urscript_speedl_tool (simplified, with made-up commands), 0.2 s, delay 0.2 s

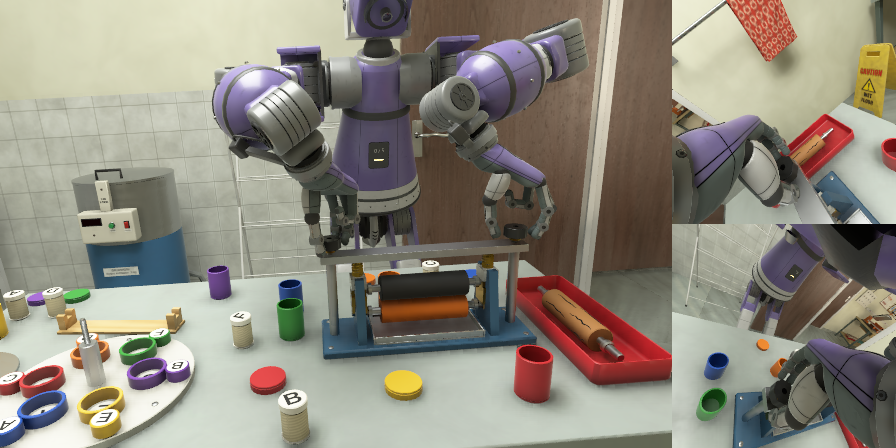R -20 216 657, 2 100 1, 51 -2 86, 44, tips 15 17 124, 24 76 125, 6 76 125, -10 40 66. L 272 216 672, 0 100 0, -99 0 10, 44, tips 15 -18 124, 24 -76 125, 6 -76 125, -10 -40 66. Base. Camera 1190, -1 28 96, 100 5 0

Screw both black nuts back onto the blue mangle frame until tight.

right: speedl(in_tool([0.000, 0.000, -0.003, -0.02, 0.03, -1.44]), a=5)
right: rq_move(139)
right: set_thumb([0.000, 0.000, 0.000])
right: set_index([0.000, 0.000, 0.000])
right: set_middle([0.000, 0.000, 0.000])
right: set_ring([0.000, 0.000, 0.000])
left: speedl(in_tool([0.001, 0.002, -0.001, -0.01, 0.00, -1.41]), a=5)
left: rq_move(139)
left: set_thumb([0.000, 0.000, 0.000])
left: set_index([0.000, 0.000, 0.000])
left: set_middle([0.000, 0.000, 0.000])
left: set_ring([0.000, 0.000, 0.000])
set_base([0.000, 0.000, 0.00])
